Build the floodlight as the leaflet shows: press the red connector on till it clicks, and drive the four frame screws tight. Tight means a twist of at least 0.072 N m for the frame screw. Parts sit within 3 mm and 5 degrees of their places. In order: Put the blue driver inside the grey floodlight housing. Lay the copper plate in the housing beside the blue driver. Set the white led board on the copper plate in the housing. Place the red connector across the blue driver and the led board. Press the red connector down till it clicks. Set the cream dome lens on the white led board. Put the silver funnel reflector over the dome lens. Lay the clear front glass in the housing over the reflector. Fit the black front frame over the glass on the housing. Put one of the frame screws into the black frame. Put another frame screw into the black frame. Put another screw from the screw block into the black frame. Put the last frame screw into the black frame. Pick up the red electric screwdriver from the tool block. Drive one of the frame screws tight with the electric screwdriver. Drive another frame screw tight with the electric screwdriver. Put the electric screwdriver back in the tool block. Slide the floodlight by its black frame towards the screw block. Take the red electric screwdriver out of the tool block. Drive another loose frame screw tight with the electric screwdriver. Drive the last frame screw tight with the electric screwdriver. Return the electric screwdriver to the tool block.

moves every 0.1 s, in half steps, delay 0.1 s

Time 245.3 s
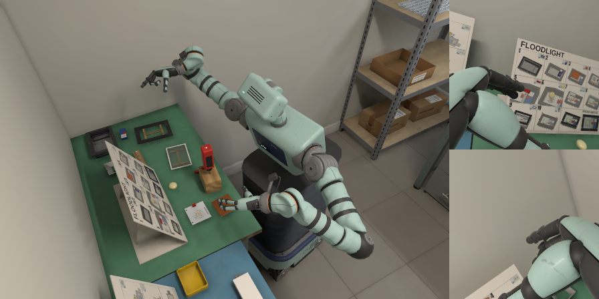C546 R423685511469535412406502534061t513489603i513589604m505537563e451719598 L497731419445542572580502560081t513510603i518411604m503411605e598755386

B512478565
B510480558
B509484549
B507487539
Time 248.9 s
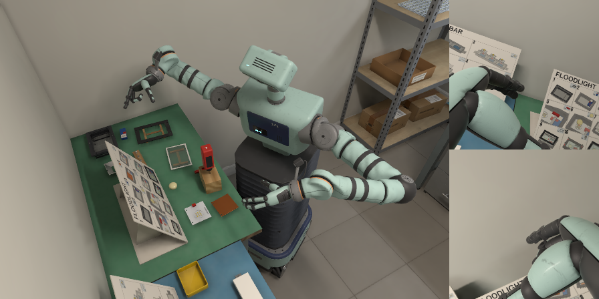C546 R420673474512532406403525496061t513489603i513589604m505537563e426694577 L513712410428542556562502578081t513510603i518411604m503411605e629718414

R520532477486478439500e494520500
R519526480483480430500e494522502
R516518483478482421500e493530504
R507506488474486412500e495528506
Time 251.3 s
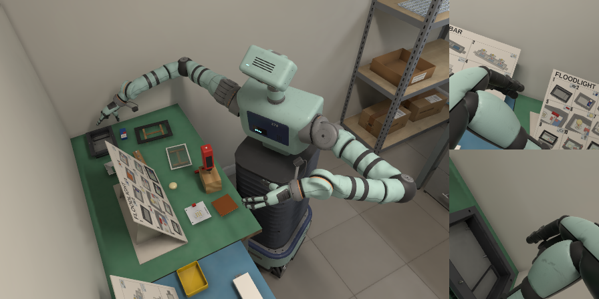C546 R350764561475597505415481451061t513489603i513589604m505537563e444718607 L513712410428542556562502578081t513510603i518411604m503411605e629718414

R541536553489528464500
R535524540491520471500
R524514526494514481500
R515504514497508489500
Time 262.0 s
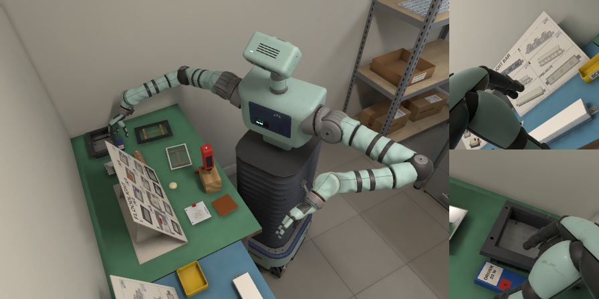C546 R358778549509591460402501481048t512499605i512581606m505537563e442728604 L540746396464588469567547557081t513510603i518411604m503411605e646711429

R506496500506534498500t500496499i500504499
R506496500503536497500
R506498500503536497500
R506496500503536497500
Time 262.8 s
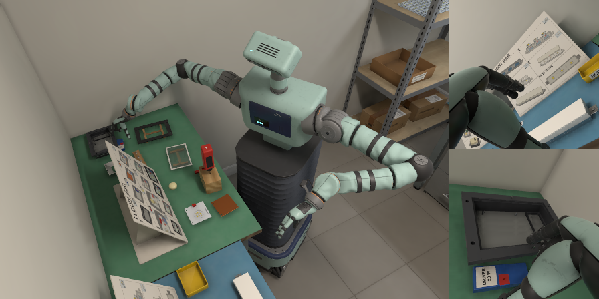C546 R359777549492594466406504535061t513489603i513589604m505537563e440720604 L540746396464588469567547557081t513510603i518411604m503411605e646711429

R506496500503536497500
R506496500503534497500
R506496500506534498500
R506496500505536496500e475484472
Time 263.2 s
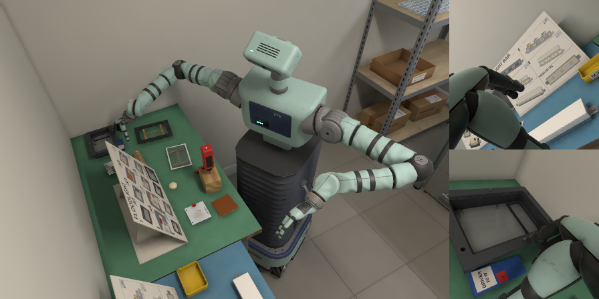C546 R360777549485595472419505559061t513489603i513589604m505537563e437719601 L540746396464588469567547557081t513510603i518411604m503411605e646711429

R506496500503536497500
R506496500503536497500
R506496500505536496500
R504494501505534496500
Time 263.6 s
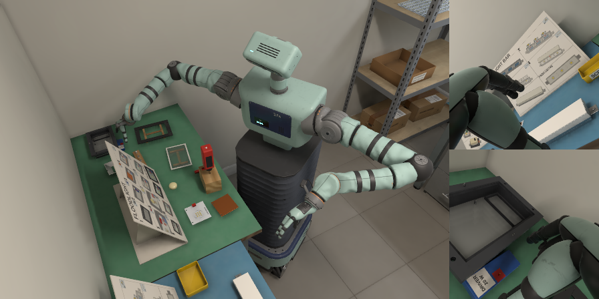C546 R361777549480596479439504579061t513489603i513589604m505537563e432716595 L540746395464588470567547557081t513510603i518411604m503411605e646711429

R504496501504534499500
R504506499504530499500
R499514498503522497500
R495524497501512498500
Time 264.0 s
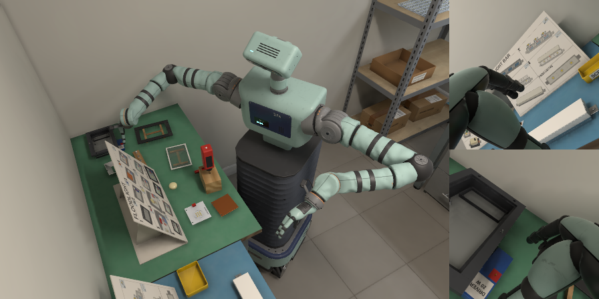C546 R361778550478597488461502592061t513490603i513589604m505537563e428718588 L540746396464588469567547557081t513510603i518411604m503411605e646711429

R493528498
R498518499501502502500
hold
hold
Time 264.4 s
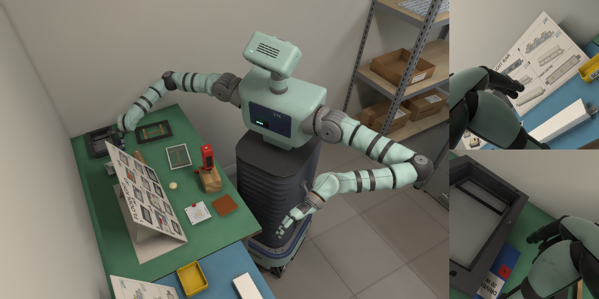C546 R360783549478597490467502594061t513489603i513589604m505537563e426724585 L540746396464588470567547557081t513510603i518411604m503411605e646711429

hold
R498508499502498499500
R493520498502496501500
R493518498
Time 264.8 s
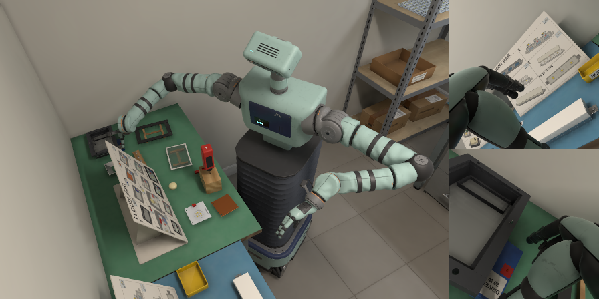C546 R359785548478597491466501594061t513489603i513589604m505537563e426725584 L540746396464588470567547557081t513510603i518411604m503411605e646711429

R498514499
R498512501
R498510501
hold
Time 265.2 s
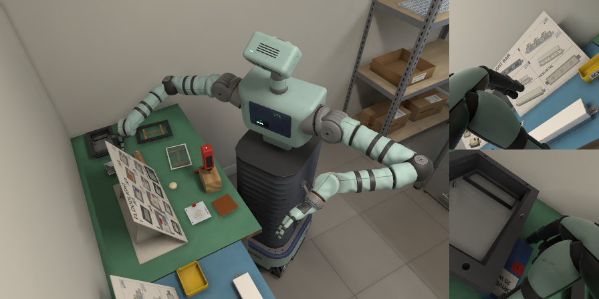C546 R358790548477597491466500594061t513489603i513589604m505537563e426729582 L540746396464588470567547557081t513510603i518411604m503411605e646711429

R502498501
Rt500502501i500498501
Rt500504501i500496501
Rt500505501i500496501
Rt500505501i500495501
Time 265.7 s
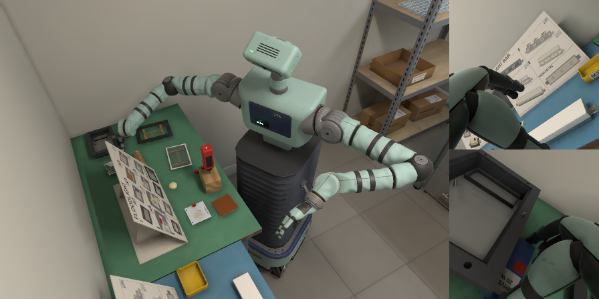C546 R358790548477597491465500594058t513491604i513587605m505537563e426729582 L540746396464588470567547557081t513510603i518411604m503411605e646711429

Rt500501500i500494500
Ri500498500
Rt500505502i500495502m500500499
Rt500510503i500491502m500500497
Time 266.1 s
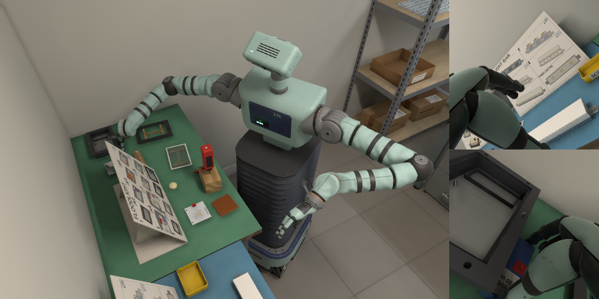C546 R358790548477597491465500594055t513492604i513583605m505537563e426729582 L540746396464588470567547557081t513510603i518411604m503411605e646711429

Rt499511503i500488502
Rm500500497
Rt500511502m500500497
hold
Rm500500497
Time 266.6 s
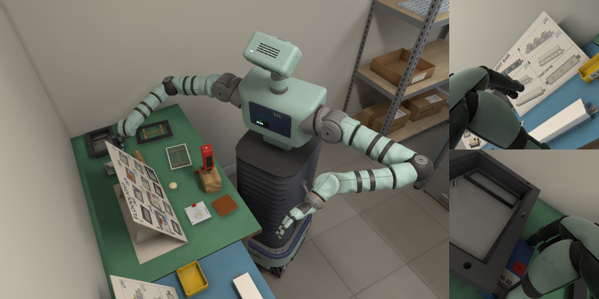C546 R358790548477597491466500594053t513494605i513582606m505537559e426729582 L540746396464588470567547557081t513510603i518411604m503411605e646711429

hold
R506496505
R509494510500498500500m500500498
R511494517
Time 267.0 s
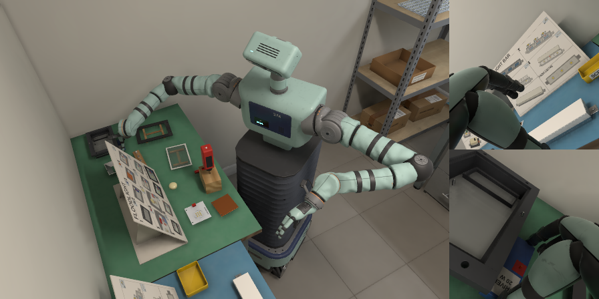C546 R359790549477597491465500594052t513494605i513582606m505537556e426729583 L540746395464588470567547557081t513510603i518411604m503411605e646711429

R515496523
R517496522m500501498
R515494523500498500500
R517496522
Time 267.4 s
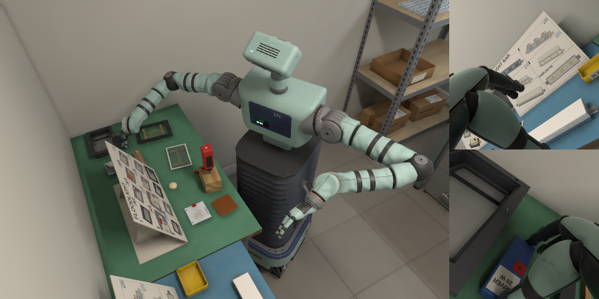C546 R361789553477597491464500593053t513494605i513582606m505538553e428725587 L540746396464588470567547557081t513510603i518411604m503411605e646711429

R517496522
R514498519
R510500514
R507498508
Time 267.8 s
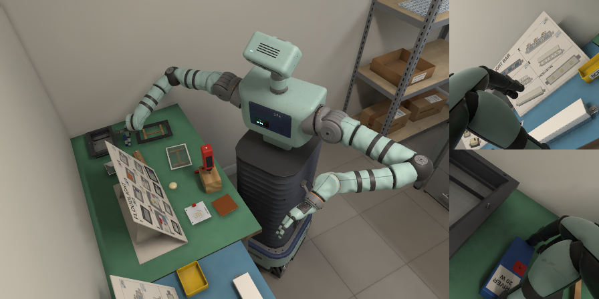C546 R364790557477597491464500593053t513494605i513582606m505538553e430721591 L540746396464588470567547557081t513510603i518411604m503411605e646711429

Rt499507501i500492501
Rt500503501i500497501
Rt500499500i500501500
Ri500501500
Rt501499500i500501500
Rt500499500i500502500
Rt500498499i500503499
hold
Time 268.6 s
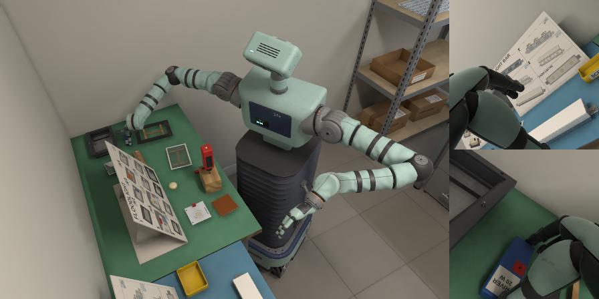C546 R365790558478597491464500593057t513491604i513585605m505538553e430721592 L540746396464588470567547557081t513510603i518411604m503411605e646711429

hold
Rt500499500i500503499
Ri500502499
Ri500502499
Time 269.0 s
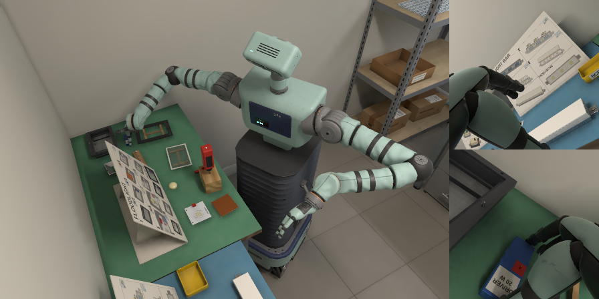C546 R365790558478597491464500593060t513489603i513585605m505538553e430721592 L540746396464588470567547557081t513510603i518411604m503411605e646711429

Ri500503499m500499504
hold
Ri500504499
Rm500500504
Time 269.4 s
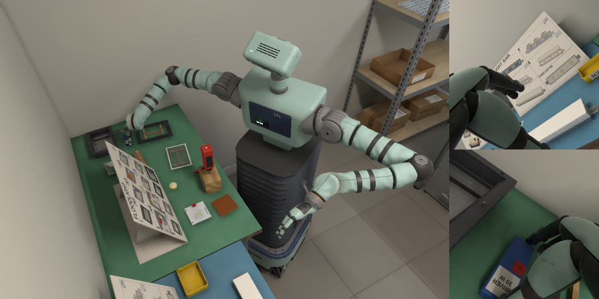C546 R365790558478597491464500593060t513490603i513587604m505537556e430721592 L540746396464588470567547557081t513510603i518411604m503411605e646711429

R502494501m500500504
R502486501m500500504
R502476501m500500503
R502472499
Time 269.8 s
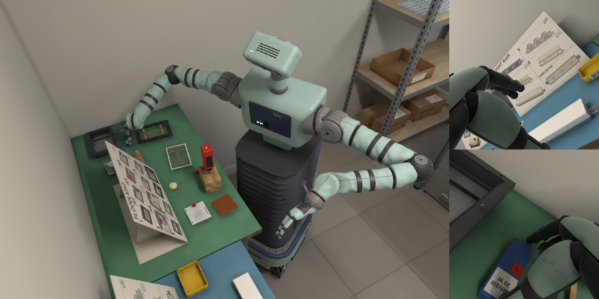C546 R365787558478597491464500593061t513490603i513589604m505537561e430719592 L540746396464588470567547557081t513510603i518411604m503411605e646711429

R502474499
R502484501m500500501
hold
hold
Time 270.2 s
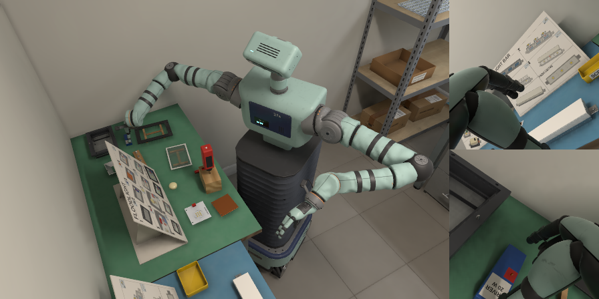C546 R365784558478597491464500593060t513490603i513589604m505537562e430716592 L540746396464588470567547557081t513510603i518411604m503411605e646711429

hold
hold
R501496502
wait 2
R501482502502494499500t500502501i500498501
R501466502502488499500t500508501i500492501
R502468501504480499500t500512501i500489501
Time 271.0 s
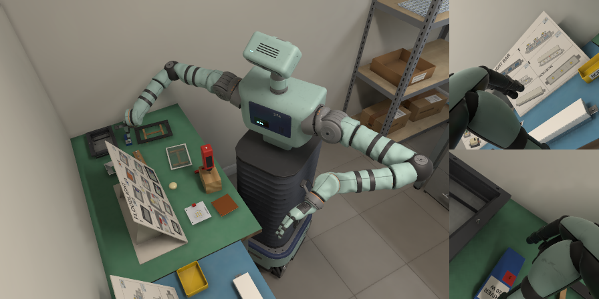C546 R364782558478597491461500592059t513491604i513588604m505537562e430715592 L540746396464588470567547557081t513510603i518411604m503411605e646711429

R502474499508472498500t500511500i500488500
R500478500508468498500t500509500i500492499
R500478500508466498500t500505499i500492500
R500478500508466498500t500504498i500495500
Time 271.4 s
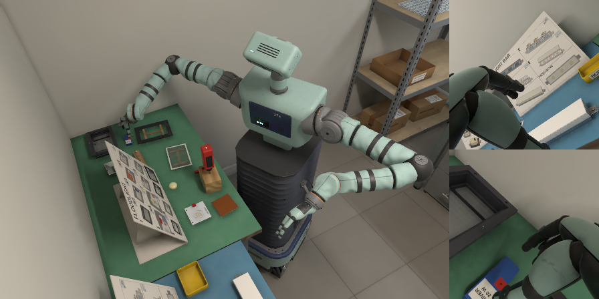C546 R365776558482598492439495579037t513505605i513572605m505537562e433708596 L540746396464588470567547557081t513510603i518411604m503411605e646711429

R501478502508466498500t500507500i500495500
R500478500506466498500t500503500i500497500
R500478500506466498500t500504500
R500476500508464498500t500501500i500498500
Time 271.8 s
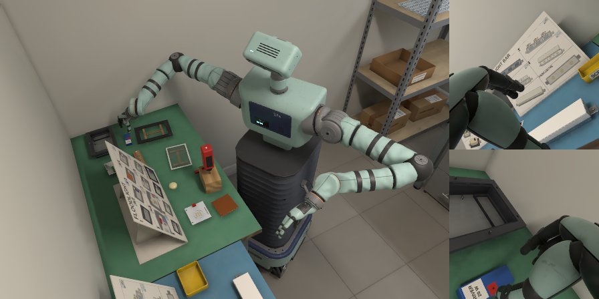C546 R364773558486599493422493562030t513509605i513567606m505537562e436708600 L540746396464588470567547557081t513510603i518411604m503411605e646711429

R502478499508464498500t500505499i501493499m500500499
R501478502506466498500t499500500i500499500m500499500
R501478502506466498500t500501500i500502500m500499500
R500478500506466498500m500500501
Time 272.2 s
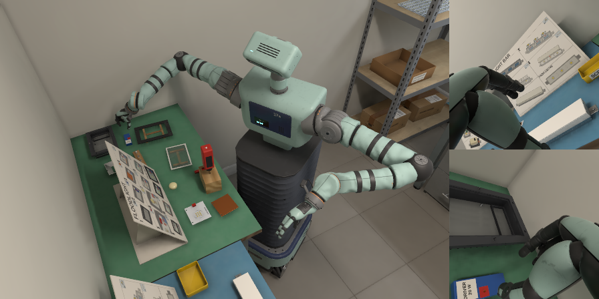C546 R364768558490599495407492535026t513512604i513565605m505536562e441710606 L540746396464588470567547557081t513510603i518411604m503411605e646711429

R500478500505466496500
R500476500505464496500
R500478500503464497500
R500478500503466497500
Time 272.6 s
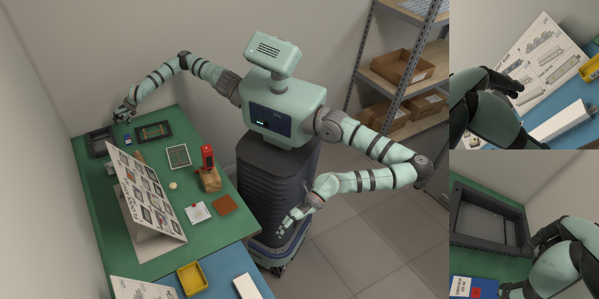C546 R364764558493600496401494512027t513512605i513567605m505537563e443711608 L540746396464588470567547557081t513510603i518411604m503411605e646711429

R500478500503466497500
R500478500503464495500
R500478500503464495500
R500478500503468497500
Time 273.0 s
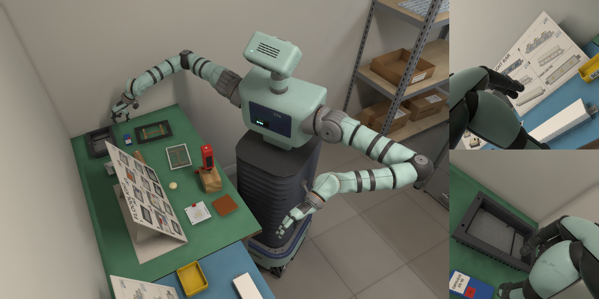C546 R364760557497600497401497484027t513512605i513567605m505537563e445711610 L540746396464588470567547557081t513510603i518411604m503411605e646711429

R502480499503472497500
R502484499503478497500
R502490499502484499500
R501492502
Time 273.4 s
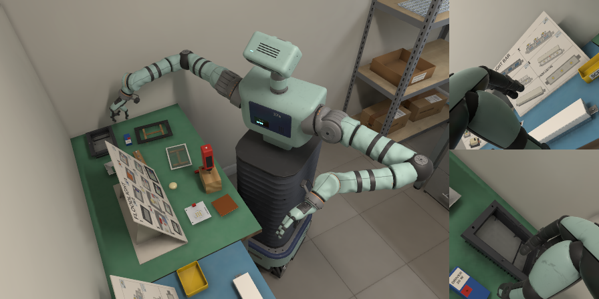C546 R363756557500600499406500465027t513512605i513567605m505537563e445711610 L540746396464588470567547557081t513510603i518411604m503411605e645711429

R502494501500498500500
hold
R502498501
L502500501
R502510501502500499500e497512497 L502510499e499524498
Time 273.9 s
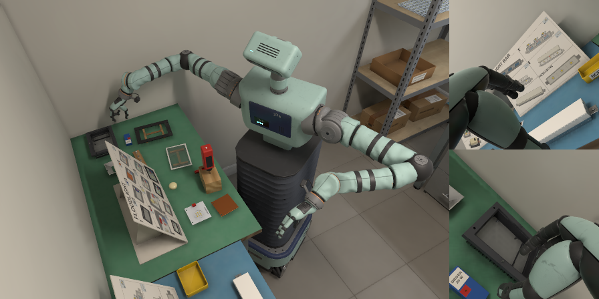C546 R363756557500600500407500463027t513512605i513567605m505537563e445712610 L540746396464588470567547557081t513510603i518411604m503411605e646711429

R502528499e498536494 L502528499501500498500e499552498
R499540498e498556494 L499544498e499570496
R499544498e500560494 L500548500e500576500
R502542501e503556495 L502542501e500570500
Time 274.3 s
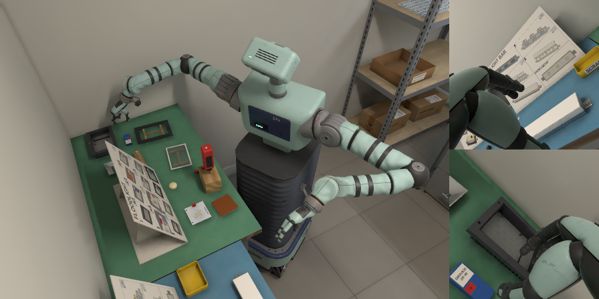C546 R363762557500600501407500463027t513512605i513567605m505537563e445718609 L540753395465589470568546558081t513510603i518411604m503411605e645721429

R503534503e503552495 L502534501e501548498
R503522503e503550495 L502530499e498524492
R503506503498500501500e503530497 L502516499e501508496
Re499510498
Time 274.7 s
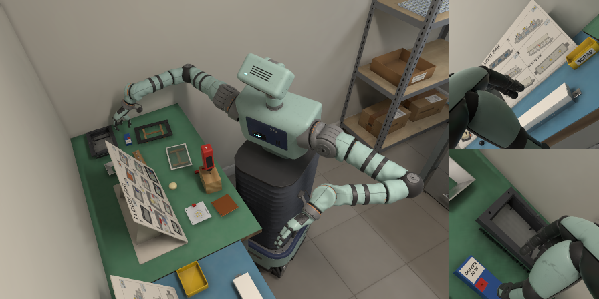C546 R363771557500600500407500463027t513512605i513567605m505537563e446732608 L540763395465589470568546558081t513510603i518411604m503411605e645732428

hold
hold
L502500501
hold
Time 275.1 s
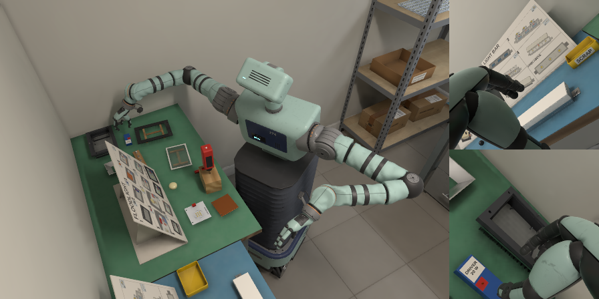C546 R363771557500600500407500463027t513512605i513567605m505537563e446732608 L540763395465589470567546558081t513510603i518411604m503411605e646732428

R502510499
R504524499
R504532501
R502538501
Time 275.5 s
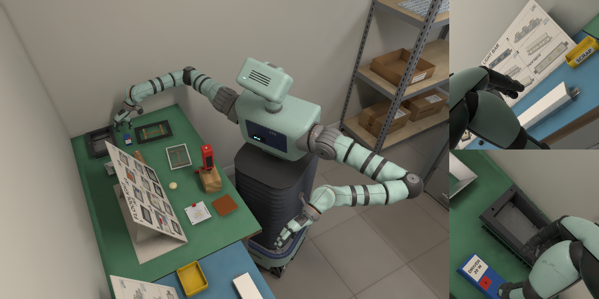C546 R364774557500600500407500463027t513512605i513567605m505537563e446733608 L540763395465589470567546558081t513510603i518411604m503411605e645732428

R502534499
R504524499
R502514501
R502502501
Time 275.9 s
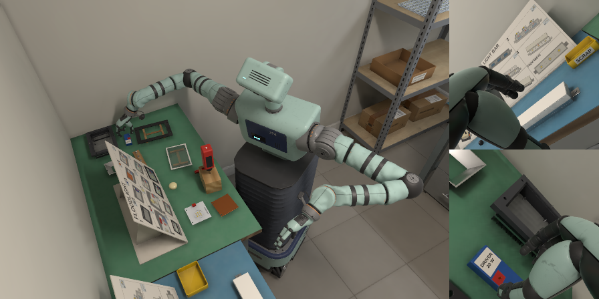C546 R364782557500600500407500463027t513512605i513567605m505537563e446737608 L540763395465589470567546558081t513510603i518411604m503411605e645732428

hold
hold
R501510502500502500500
R501520502500504500500
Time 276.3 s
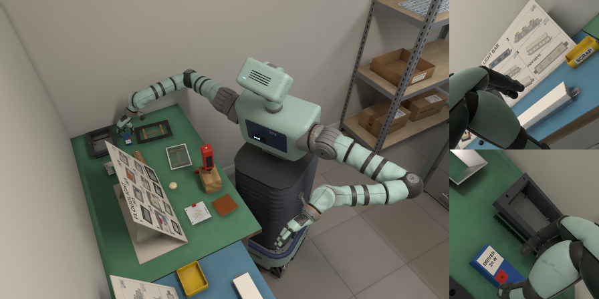C546 R364784557500600500407500464027t513512605i513567605m505537563e446737607 L540763395465589470567546558081t513510603i518411604m503411605e645732428

R500520500
R500516500
R502512501
R502512501
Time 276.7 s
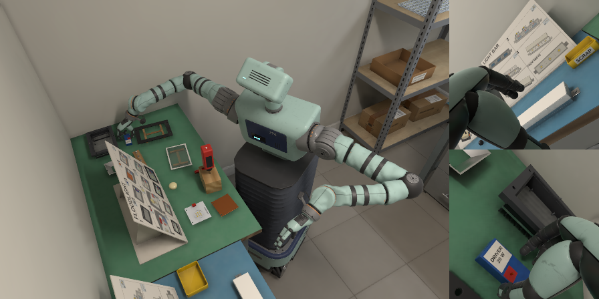C546 R363788557500600500406500465027t513512605i513567605m505537563e446739607 L540763395465589470567546558081t513510603i518411604m503411605e645732428

R502506501
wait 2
Rt500503500i500497500
Rt500505500i500495500
Rt500505500i500495500
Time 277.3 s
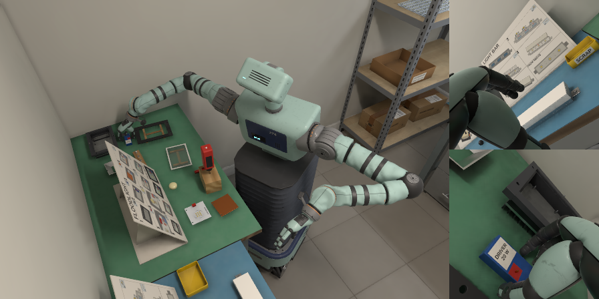C546 R364789557500600500406500465026t513513605i513566605m505537563e446740607 L540763395465589470567546558081t513510603i518411604m503411605e645732428

Rt500505500i500495500
Rt500504500i500495500
Rt500504500i500495500
Rt500504500i500499500
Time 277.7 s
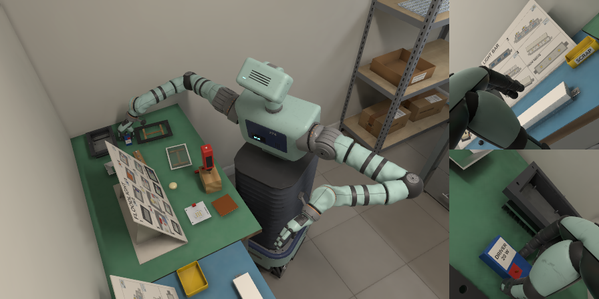C546 R364789557500600500406500465016t513519605i513559606m505537563e446740607 L540763395465589470567546558081t513510603i518411604m503411605e645732428

Rt500502499i500497499m500500499
Rt500508498i501490498m500500498
Rt501514496i502484496m500500497
Rt501516496i502484496m500500497
Rt501517496m500500497
Rm500500497
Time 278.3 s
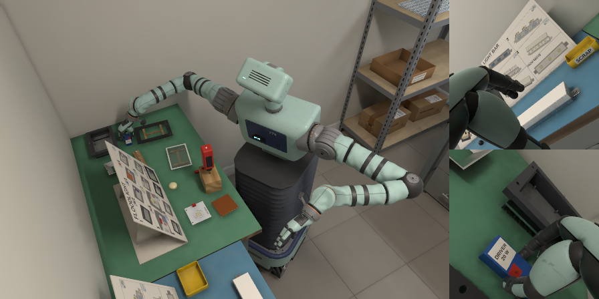C546 R364789557500600500406500465014t513520604i513557605m505537560e446740607 L540763395465589470567546558081t513510603i518411604m503411605e645732428

Ri502484495
Rm500500497
hold
Re502540491
Rm500500498e508576483
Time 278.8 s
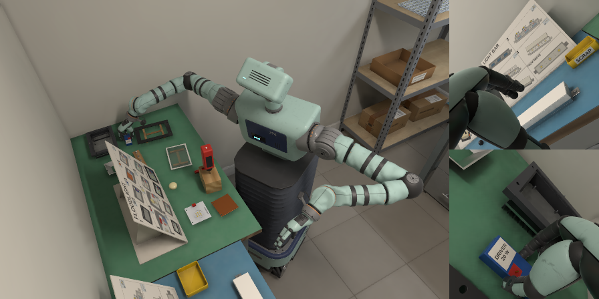C546 R364789557500600500406500465014t513520604i513557605m505537555e446740607 L540763395465589470567546558081t513510603i518411604m503411605e645732428

Re507586473
Re504588463
Rm500501499e501586454
R500492500e498564459
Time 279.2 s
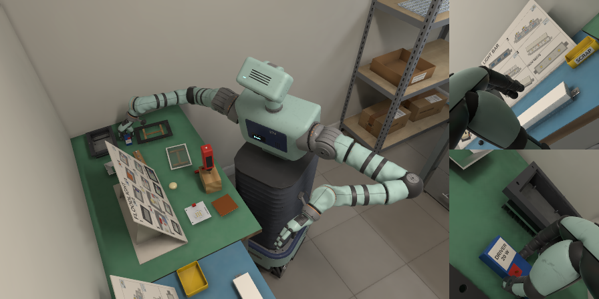C546 R364789557500600500406500465014t513520604i513557605m505537554e449763599 L540763395465589470567546558081t513510603i518411604m503411605e645732428

R502484499e496524478
R502472501
R502460501
R498452501502506501500
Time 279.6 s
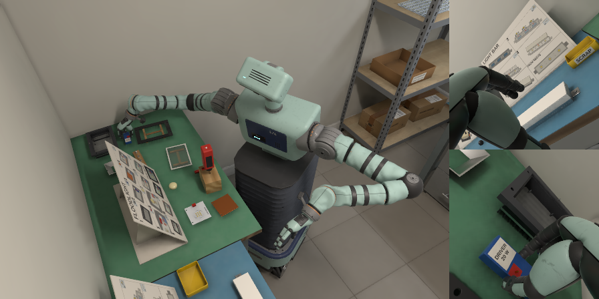C546 R364786557500600500406500465014t513520604i513557605m505538553e448765597 L540763395465589470567546558081t513510603i518411604m503411605e645732428

R490450501503516503500
R482462501506526505500
R478476502506532507500
R476484503506534507500e478498482
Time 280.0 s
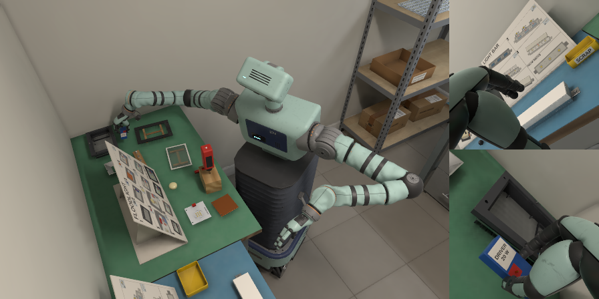C546 R360777557498600503402499479014t513520604i513557605m505538553e444759597 L540763395465589470567546558081t513510603i518411604m503411605e645732428

R474488504506534507500e476506474
R473490502507534508500e474498474
R475488501507534508500
R476488503507534508500
